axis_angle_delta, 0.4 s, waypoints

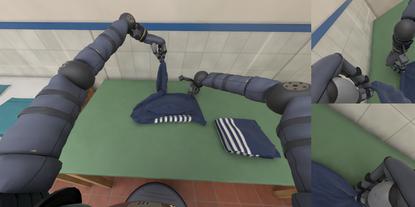R 727 -168 28, -3 1 -100, 99 -14 -4, 0, tips 15 40 125, 22 51 126, 6 49 126, -13 47 122, -28 49 109. L 715 49 283, 10 -26 -96, -36 89 -28, 0, tips 18 -40 125, 23 -53 126, 8 -50 127, -13 -47 121, -27 -49 109. Head 7 46. Camera 130 10 521, 69 8 -72, 12 -99 0

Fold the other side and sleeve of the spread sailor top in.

right position: -0.2 0.0 0.2; rotation: -0.19 -0.94 -0.30 1.6; gripper: 0.1; thumb: 0.4 3.5 -1.8; index: -0.4 -2.0 -0.9; middle: -0.1 -1.1 -0.7; ring: 0.0 0.1 0.0; little: 0.0 0.1 0.0
left position: -1.3 0.4 0.3; rotation: 0.30 -0.03 -0.95 6.3; thumb: 0.1 -3.6 -1.9; index: -0.4 1.9 -0.9; middle: -0.4 1.2 -0.7; ring: 0.0 0.0 0.0; little: 0.0 -0.1 0.0
